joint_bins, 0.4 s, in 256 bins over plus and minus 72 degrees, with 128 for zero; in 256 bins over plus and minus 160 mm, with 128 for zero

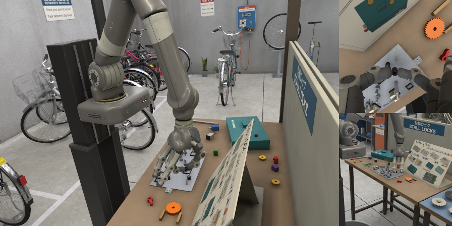R joints 11 31 -2 130 -12 23 115, 439 -96 63, -3 -5 -100, -60 -80 6, 9, tips 0 -19 157, 30 113 167, 0 14 160, -30 106 170. Torso joints 852. Base. Camera 785 -759 599, -47 80 -38, 88 47 -10

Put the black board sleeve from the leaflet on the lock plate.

130 135 128 125 133 125 130 0 128 128 128 128 128 128 128 128 128 128 128 128 128 128 128 128
